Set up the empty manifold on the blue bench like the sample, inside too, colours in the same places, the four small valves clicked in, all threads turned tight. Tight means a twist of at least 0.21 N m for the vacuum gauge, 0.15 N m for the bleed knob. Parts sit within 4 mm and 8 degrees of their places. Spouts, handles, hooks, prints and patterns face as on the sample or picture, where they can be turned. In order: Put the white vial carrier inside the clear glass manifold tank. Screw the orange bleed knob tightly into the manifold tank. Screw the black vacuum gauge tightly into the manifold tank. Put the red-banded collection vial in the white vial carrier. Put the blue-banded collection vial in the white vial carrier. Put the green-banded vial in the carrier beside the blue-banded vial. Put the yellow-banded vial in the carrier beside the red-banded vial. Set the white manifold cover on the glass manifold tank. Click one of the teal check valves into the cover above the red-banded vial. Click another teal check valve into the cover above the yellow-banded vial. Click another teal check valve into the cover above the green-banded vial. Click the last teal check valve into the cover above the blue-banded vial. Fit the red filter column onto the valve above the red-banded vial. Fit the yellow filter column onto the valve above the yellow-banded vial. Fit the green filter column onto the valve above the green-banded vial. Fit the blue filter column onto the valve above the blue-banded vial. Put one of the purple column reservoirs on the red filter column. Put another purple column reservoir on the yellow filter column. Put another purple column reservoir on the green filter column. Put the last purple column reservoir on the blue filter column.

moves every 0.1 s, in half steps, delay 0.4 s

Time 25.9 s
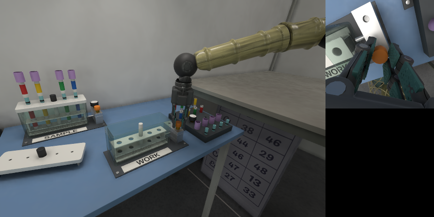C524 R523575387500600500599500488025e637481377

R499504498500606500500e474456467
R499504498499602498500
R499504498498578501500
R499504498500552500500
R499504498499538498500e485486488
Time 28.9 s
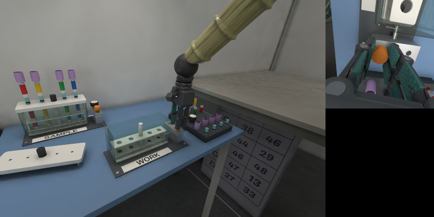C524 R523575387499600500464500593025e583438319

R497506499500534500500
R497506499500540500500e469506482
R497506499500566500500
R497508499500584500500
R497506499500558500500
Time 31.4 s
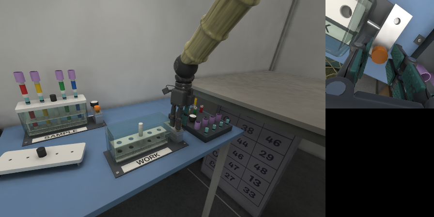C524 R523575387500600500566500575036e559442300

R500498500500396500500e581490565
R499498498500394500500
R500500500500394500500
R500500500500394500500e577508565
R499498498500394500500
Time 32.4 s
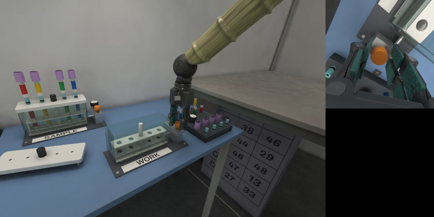C524 R523576387500600500414500550036e593440328

R499498498500394500500
R502500499500394500500
R500500500500394500500e556550559
R499500498500394500500
R500500500500396500500
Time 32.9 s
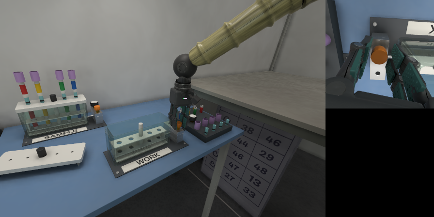C524 R523576387500600500411500455036e611448346

R499500498500394500500e541552550
R499500498500394500500
R500500500500394500500e535554544
R500500500500394500500
R500500500500394500500
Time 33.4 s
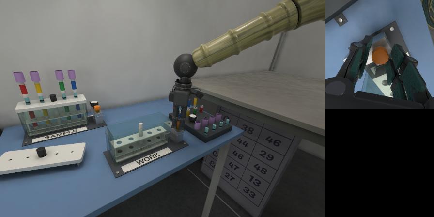C524 R523576387500600500480500402036e625461361

R499500498500394500500e523546533
R499500498500394500500
R500502500500394500500e518544529
R500500500500394500500
R499500498500394500500e515542524
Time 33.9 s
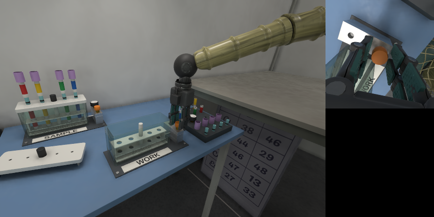C524 R523575387500600500578500438036e634474372

R499500498501394502500
R500500500501394502500
R502500499500394500500e509536518
R499500498500394500500
R500502500500394500500e508534516
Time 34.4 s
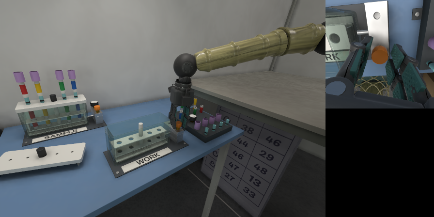C524 R523576387500600500595500533036e638486380

R500498500500422500500
R500500500500464500500
hold
R499500498
hold
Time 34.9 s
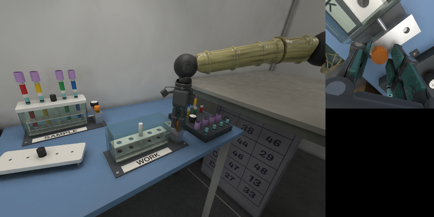C524 R523576387500600500526500596036e641496384

hold
R499500498500500500482
hold
hold
hold
R500498500500510500500
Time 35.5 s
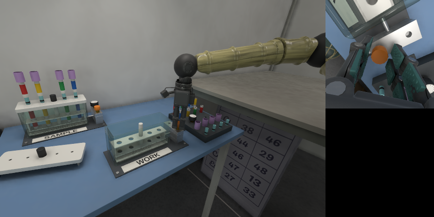C524 R523576387500600500518500598036e641497385

R499498498500550500500e497488495
R499498498500590500504
R499498498500606500500e493470485
R500498500499608498500
R500498500499608498500e491466482
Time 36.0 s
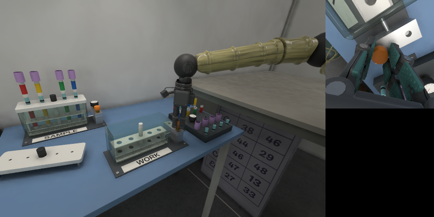C524 R523576387500600500526500597025e641496385

R500498500500602500500
R500498500500574500500
R500498500500548500500
R500498500500538500500
R500498500500536500500e494490494
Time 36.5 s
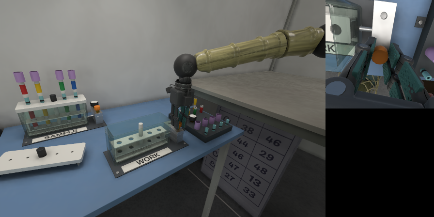C524 R523576387500600500595500532025e639489381

R500498500500536500500
R500498500500542500500
R500498500499568498500e488474484
R500498500499594498500
R500498500501606497500e479454471
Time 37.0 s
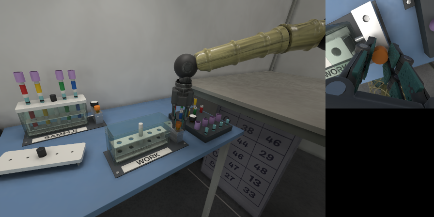C524 R523576387499600500599500488025e638483378

R500500500501608497500
R500500500499608498500e473450465
R500500500499608498500
R500500500499608498500e466450458
R500500500499602498500
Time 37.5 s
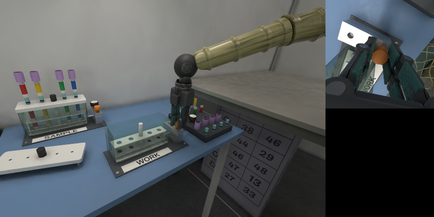C524 R523576387500600500563500422025e634475373

R500500500499576498500e471464466
R500498500499550498500
R500498500499538498500
R500498500500534500500e486484485
R500498500500534500500
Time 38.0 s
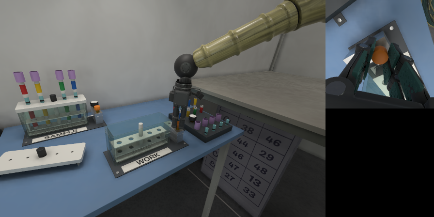C524 R523576387499600500472500404025e626462362

R500500500500542500500
R499500498499570498500e466470465
R499500498499594498500
R499500498500606500500e443456439
R499500498500600500500
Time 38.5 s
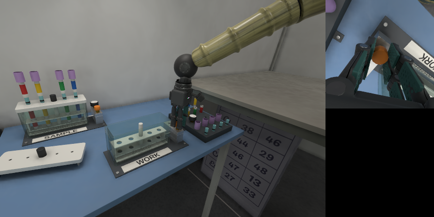C524 R523576387499600500440500420025e622456357

R499500498499574498500
R499500498499548498500
R499500498500538500500e477490479
R499500498500536500500
R499500498500536500500
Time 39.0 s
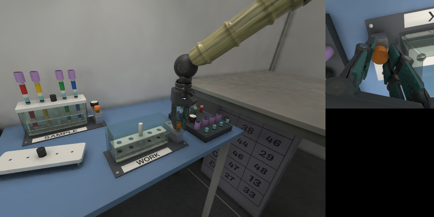C524 R523576387500600500400500493025e609446344

R499500498500542500500
R499500498500568500500e455486460
R497500499499594498500
R497500499499604498500
R497500499500606500500e422488433
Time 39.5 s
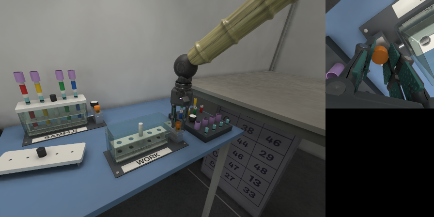C524 R523576387500600500405500530024e602443336

R497500499502608499500
R498500501501602497500e423498438
R497500499501576497500
R498500501500548500500
R498500501500536500500
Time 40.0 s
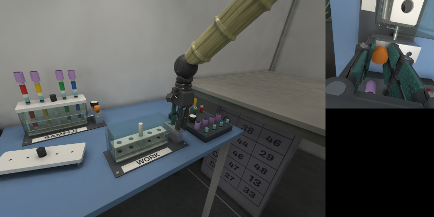C524 R523576387499600500454500589024e586439322

R498500501500534500500
R498500501500536500500
R498502501500540500500
R498502501500560500500e456510468
R498502501500580500500e451512464
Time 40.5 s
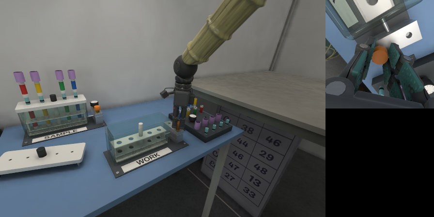C524 R523576387500600500521500598024e572439311

R498502501500560500500e469510477
R498502501500524500500
hold
hold
R500500500500500500500
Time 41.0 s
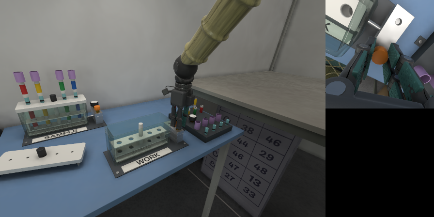C524 R523575387500600500569500573024e562441303

hold
hold
hold
R500500500500498500511
hold
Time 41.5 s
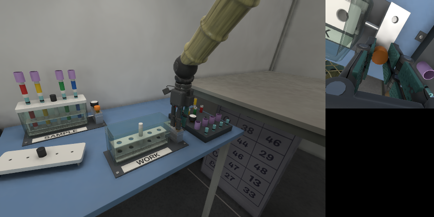C524 R523575387500600500573500569024e560442302

hold
hold
R499500498500490500500
R497500499500450500500
R498500501500412500500
R501500502500396500500e578484560
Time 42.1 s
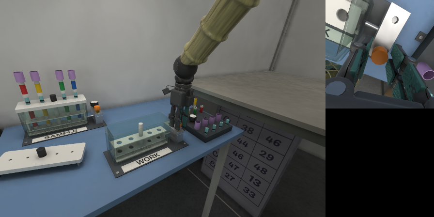C524 R523576387500600500572500569036e560442302

R500500500500394500500
R499498498500394500500e583494564
R499498498501394502500
R500500500501394502500
R500500500500394500500e575512566
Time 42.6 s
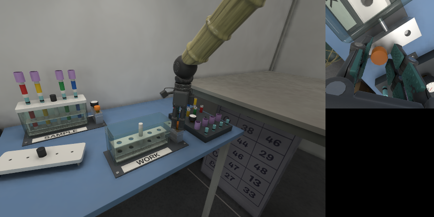C524 R523576387500600500516500599036e571439310

R499500498500394500500
R500500500500396500500e574522569
R502498499500394500500
R500498500500394500500
R500500500500394500500e565538565
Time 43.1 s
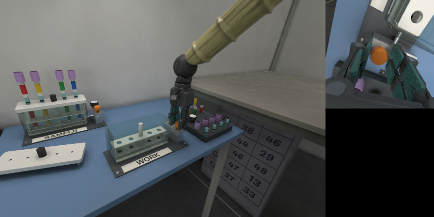C524 R523576387500600500425500566036e592440327

R500500500500394500500
R500500500500394500500e560546564
R499500498500394500500
R499500498500394500500e551552558
R500500500500394500500
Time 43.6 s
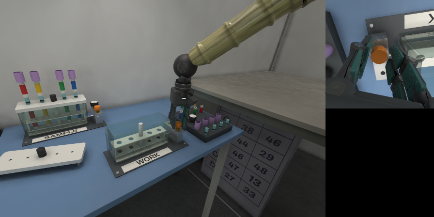C524 R523576387500600500404500473036e611447345

R500500500501396502500e544552550
R499500498501394502500
R499500498500394500500e534552542
R502500499500394500500
R500500500500394500500e528550537
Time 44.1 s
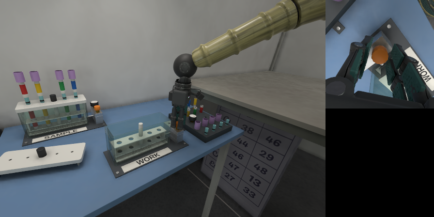C524 R523576387500600500471500404036e625461361

R499500498500394500500
R499500498500394500500e519546530
R500500500501394502500
R500500500501394502500e516542525
R499500498502394499500
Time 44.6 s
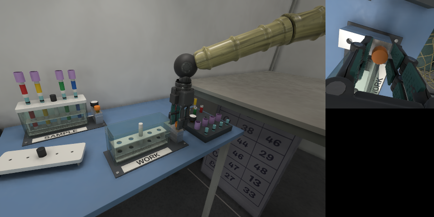C524 R523575387500600500565500424036e634474372

R499500498502394499500e512540523
R499500498500394500500
R502500499500392500500
R500500500500394500500e511536517
R499500498500394500500
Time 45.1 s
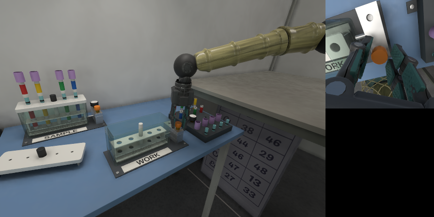C524 R523576387500600500599500513036e638485379

R500500500500404500500
R500500500500442500500
hold
hold
R499500498500500500500
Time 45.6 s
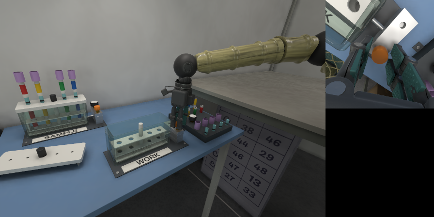C524 R523576387500600500543500590036e641495384

hold
R500498500500500500483
hold
R500500500
hold
R500500500500510500500e501504502
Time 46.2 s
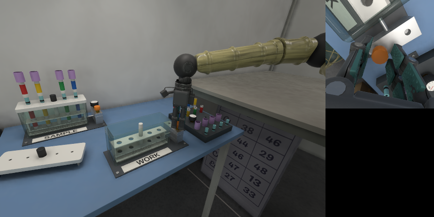C524 R523576387500600500527500596035e641497385

R500500500500548500493e501492497
R499500498500586500504
R499500498500604500500e493470485
R500500500500608500500
R500500500498606501500
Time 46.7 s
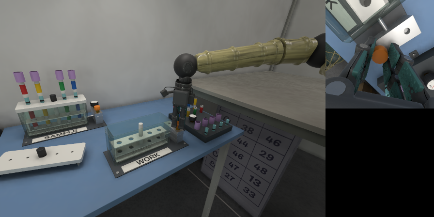C524 R523576387500600500530500595025e641497385

R500500500500606500500e489466483
R500500500499606498500
R500500500499606498500
R500500500500606500500e485460476
R500500500500606500500
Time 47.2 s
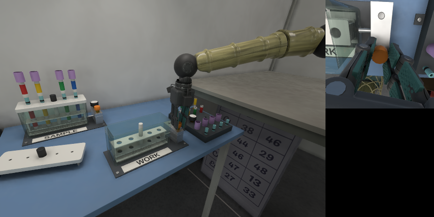C524 R523576387500600500594500535025e639489381

R500500500499606498500e480458472
R500500500499606498500
R500500500499606498500e474454467
R500500500499604498500
R499500498499606498500e469452463
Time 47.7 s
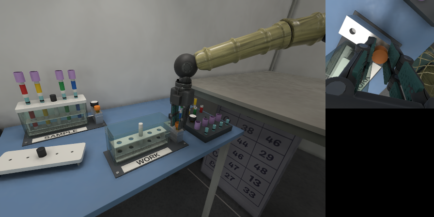C524 R523576387499600500574500433025e636478375

R499500498499606498500
R499500498499606498500e459450455
R499500498499606498500
R499500498499606498500e453452449
R499500498499604498500
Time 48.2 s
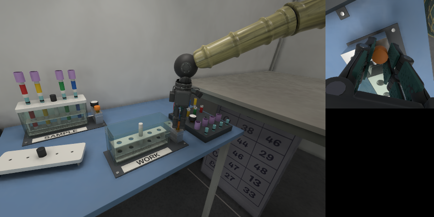C524 R523576387499600500484500401024e629466366

R499500498499604498500
R499500498500606500500e441458440
R499500498500606500500
R497502499499604498500
R497502499499606498500e429470436
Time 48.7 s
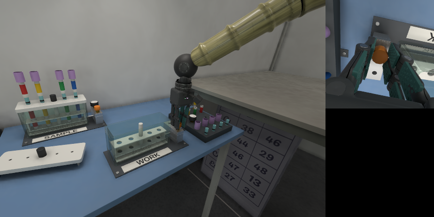C524 R523576387500600500409500459024e618452352

R497502499500606500500
R500500500500500500500
hold
hold
hold
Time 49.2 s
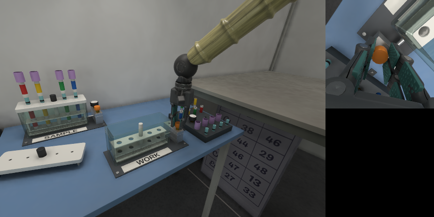C524 R523576387499600500416500554024e601442335

hold
R500500500500500500500
R500500500500520500500
R498500501500542500500e476492480
R498500501500546500500
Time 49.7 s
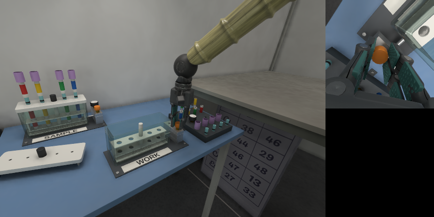C524 R523576387500600500412500547024e600442335

R500500500500536500500
R500500500500526500500
R500500500500518500500
R500500500500510500500
hold
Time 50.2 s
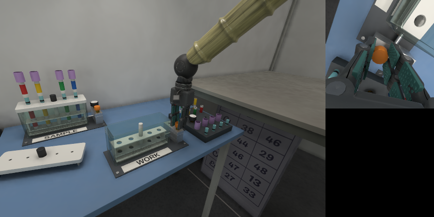C524 R523576387499600499427500568025e596441331

hold
R498500501502504499529
hold
R500500500500502500500
hold
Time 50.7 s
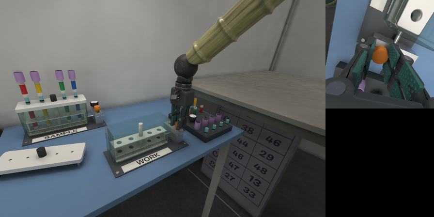C524 R523576387499600499434500575024e594440329

hold
hold
R497494499
R500484500
R500474500
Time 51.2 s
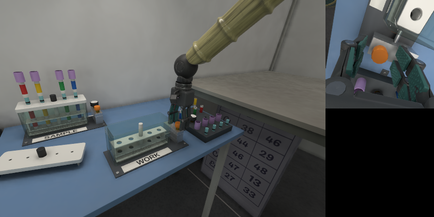C524 R523576387499600500435500576054e593440328

R499468498
R499464498e517492489
R500462500e520492490
R500462500e516492488
R500464500e513492487
